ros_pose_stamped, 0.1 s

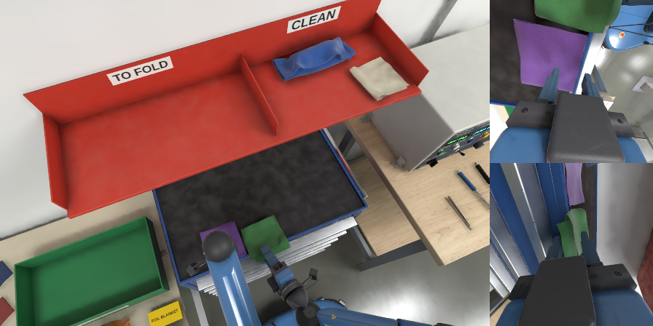R 457 75 15, 93 15 -34, 34 5 94, 36. L 491 202 43, 4 0 -100, -100 1 -4, 44. Base. Camera 329 178 991, 42 -15 -90, -37 -93 -2
right_pose: {position: {x: 0.4569, y: 0.0746, z: 0.0145}, orientation: {x: 0.532, y: 0.622, z: 0.437, w: 0.372}}
right_gripper: {position: 0.0362}
left_pose: {position: {x: 0.4912, y: 0.2020, z: 0.0434}, orientation: {x: -0.705, y: 0.709, z: -0.013, w: 0.012}}
left_gripper: {position: 0.0444}
base: {forward: 0.0000, left: 0.0000, turn_left: 0.000}

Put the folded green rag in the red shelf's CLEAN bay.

right_pose: {position: {x: 0.4571, y: 0.0855, z: 0.0208}, orientation: {x: 0.532, y: 0.623, z: 0.436, w: 0.372}}
left_pose: {position: {x: 0.4913, y: 0.2020, z: 0.0433}, orientation: {x: -0.705, y: 0.709, z: -0.014, w: 0.012}}
base: {forward: 0.0001, left: 0.0000, turn_left: 0.000}
